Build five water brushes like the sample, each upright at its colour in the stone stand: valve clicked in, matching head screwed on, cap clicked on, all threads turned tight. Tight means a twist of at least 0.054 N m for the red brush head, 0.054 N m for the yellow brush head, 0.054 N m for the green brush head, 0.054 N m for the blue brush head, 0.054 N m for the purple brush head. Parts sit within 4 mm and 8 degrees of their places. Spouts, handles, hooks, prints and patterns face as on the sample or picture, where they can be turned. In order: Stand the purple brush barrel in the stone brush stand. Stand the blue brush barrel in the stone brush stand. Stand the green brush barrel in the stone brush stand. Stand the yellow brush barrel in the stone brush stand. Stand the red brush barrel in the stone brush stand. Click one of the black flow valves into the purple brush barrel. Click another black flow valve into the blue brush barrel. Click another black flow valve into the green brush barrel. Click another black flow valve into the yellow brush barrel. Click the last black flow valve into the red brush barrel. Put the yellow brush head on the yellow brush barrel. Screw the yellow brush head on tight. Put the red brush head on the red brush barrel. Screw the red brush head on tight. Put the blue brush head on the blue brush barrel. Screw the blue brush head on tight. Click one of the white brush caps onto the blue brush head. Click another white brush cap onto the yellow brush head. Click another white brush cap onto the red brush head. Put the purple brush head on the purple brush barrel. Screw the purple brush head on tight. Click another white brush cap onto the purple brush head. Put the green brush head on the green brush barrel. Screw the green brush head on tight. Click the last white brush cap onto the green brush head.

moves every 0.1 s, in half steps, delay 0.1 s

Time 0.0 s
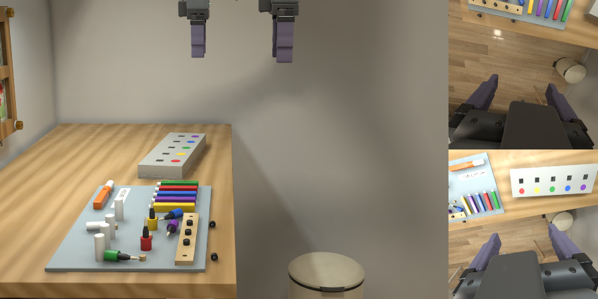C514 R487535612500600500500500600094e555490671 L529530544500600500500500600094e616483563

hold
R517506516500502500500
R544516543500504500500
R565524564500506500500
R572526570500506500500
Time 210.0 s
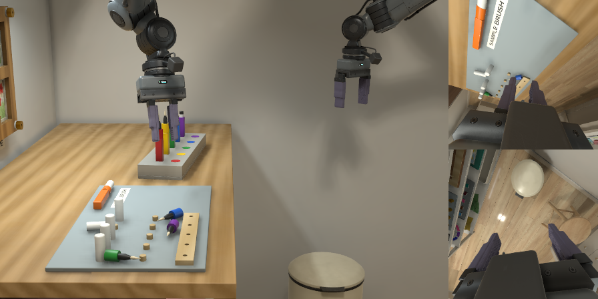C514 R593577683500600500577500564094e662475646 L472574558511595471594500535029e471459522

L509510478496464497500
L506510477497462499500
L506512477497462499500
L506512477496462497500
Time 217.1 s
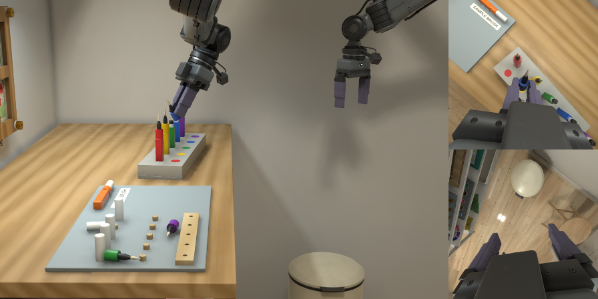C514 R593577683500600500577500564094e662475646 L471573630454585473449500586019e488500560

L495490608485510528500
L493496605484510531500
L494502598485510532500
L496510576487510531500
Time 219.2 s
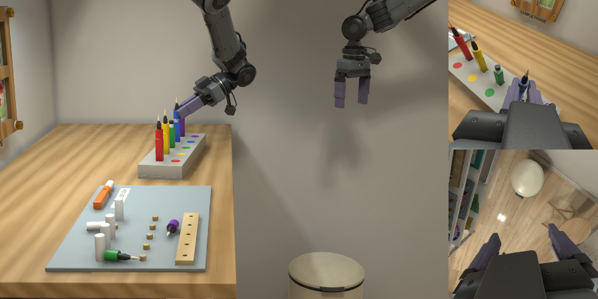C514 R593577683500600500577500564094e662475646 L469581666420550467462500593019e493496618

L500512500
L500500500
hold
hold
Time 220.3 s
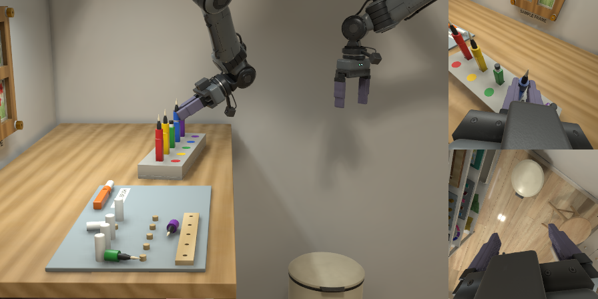C514 R593577683500600500577500564094e662475646 L469581666420550467462500593019e493496618

hold
hold
hold
L500502500503496492500
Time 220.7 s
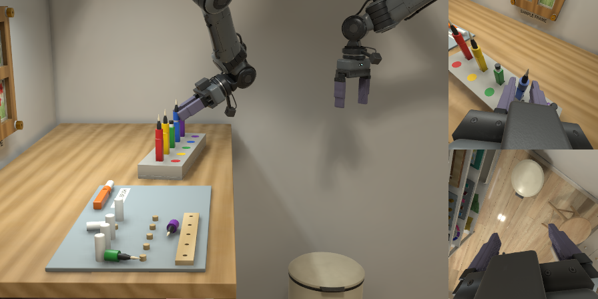C514 R593577683500600500577500564094e662475646 L469581666420550467462500593030e494496618

L499502498508492480500
L496500497513488473500
L496502497514486470500
L498502501516486469500
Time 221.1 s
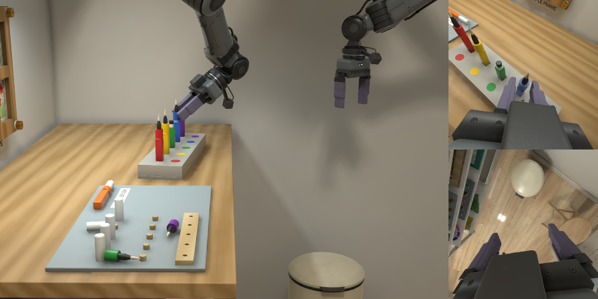C514 R593577683500600500577500564094e662475646 L469582665429562466457500590030e490497612

L498502501518484469500
L497502499518484469500
L499504498518486470500
L499504498519486472500
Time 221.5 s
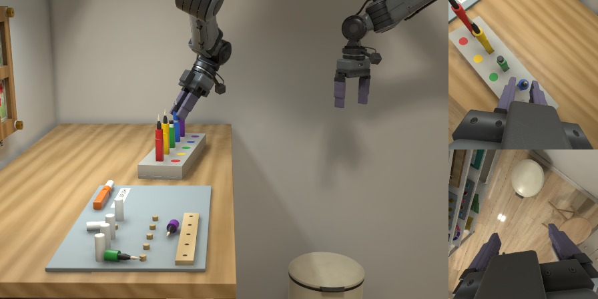C514 R593577683500600500577500564094e662475646 L469582666453583469446500584030e489500602

L499504498519486472500
L500504500522486473500
L500502500522486473500
L500502500522486473500
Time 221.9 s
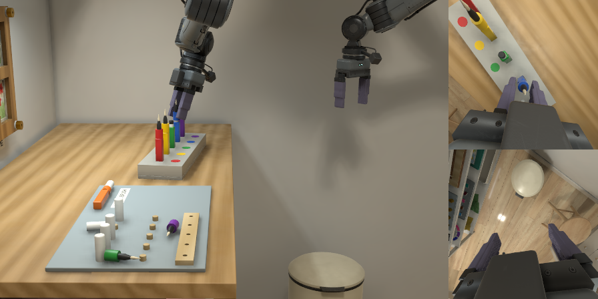C514 R593577683500600500577500564094e662475646 L469583665475595479437500577030e493504593

L501504502523484475500
L503504501524484477500
L503502501522486477500
L500502500517470485500
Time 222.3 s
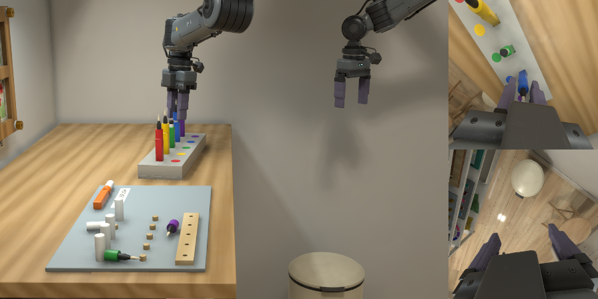C514 R593577683500600500577500564094e662475646 L469583665495600495428500570030e504507589

L499502503509440495500
L501500502502422499500
L502500499498418501500
L500500500498418501500
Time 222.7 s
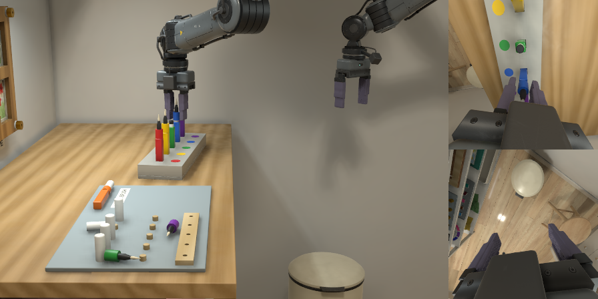C514 R593577683500600500577500564094e662475646 L469584666501600501405501530030e512508589

L500500500501418502500e526500511
L500500500501440502500
L503500501498474501500
hold
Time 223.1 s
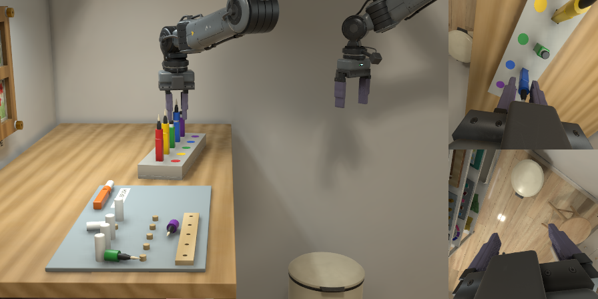C514 R594577683500600500577500564094e662475646 L469584665500600501402500480030e517508591

L498498501500502500483
L500500500
hold
hold
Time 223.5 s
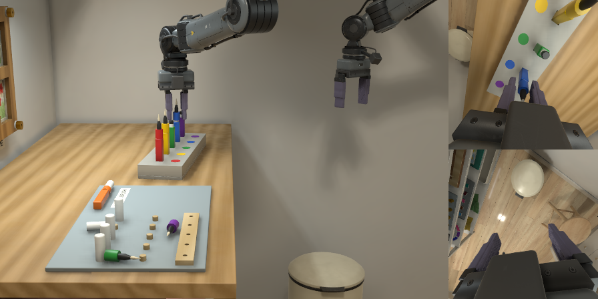C514 R593577683500600500577500564094e662475646 L469584665500600500402500479030e517508591

hold
hold
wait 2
L500500500500546500500
L500500500500592500500
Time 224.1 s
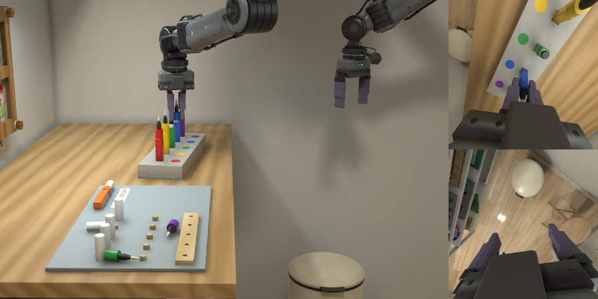C514 R593577683500600500577500564094e662475646 L469584666500600500402500480019e517508591

L502502499500606500500
L502502499500606500500
L500500500499608498500
L500500500499608498500
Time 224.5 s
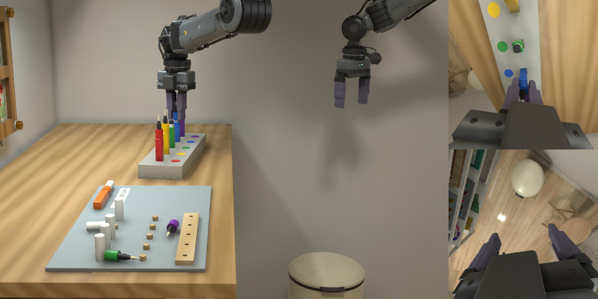C514 R593577683500600500577500564094e662475646 L469584666499600500415499552019e513508589

L500500500501606497500
L500502500501606497500
L500502500500608500500e459494503
L502500499500608500500
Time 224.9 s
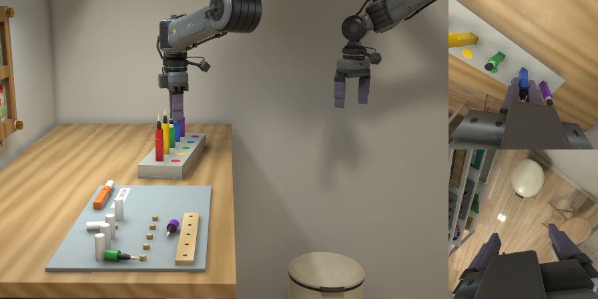C514 R593577683500600500577500564094e662475646 L469584666500600500480500598019e507507589

L502500499499606498500
L500500500499606498500e446484508
L500502500499608498500
L500500500499608498500
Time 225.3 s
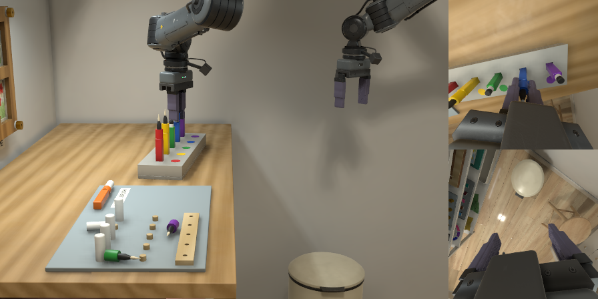C514 R593577683500600500577500564094e662475646 L469584666500600500559500581019e496505590

L500500500500606500500
L500500500500606500500
L500500500499606498500
L500500500499606498500
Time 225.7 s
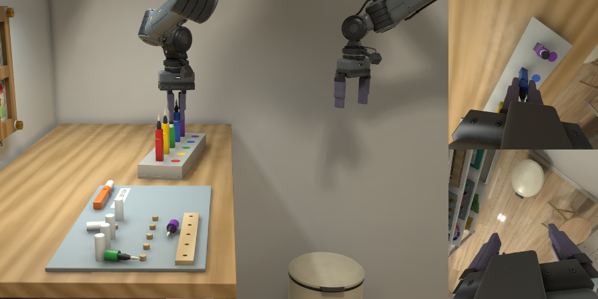C514 R593577683500600500577500564094e662475646 L469584665499600500599501511019e484500591

L500500500499608498500
L500500500500608500500
L502500499500606500500
L502500499499606498500
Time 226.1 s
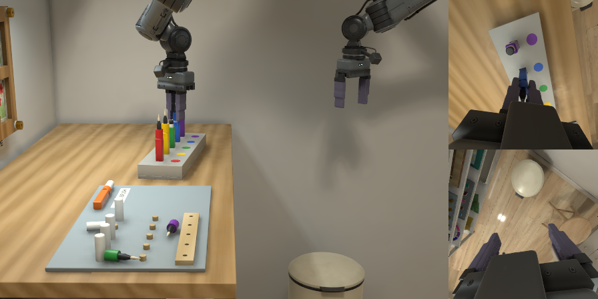C514 R593577683500600500577500564094e662475646 L469584666499600500576500435019e474494593

L500500500499608498500
L500500500499608498500
L502500499500608500500
L502500499500608500500
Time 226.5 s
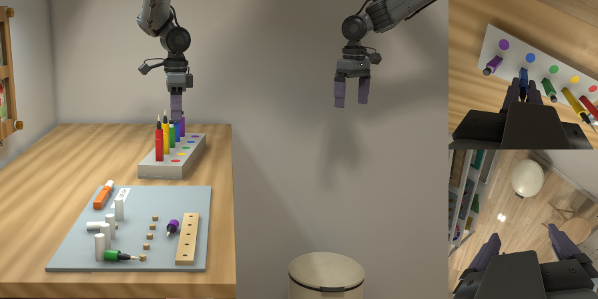C514 R593577683500600500577500564094e662475646 L469584666500600500504500400019e467488595

L502500499499608498500
L500500500499608498500
L500500500500608500500
L500500500500606500500
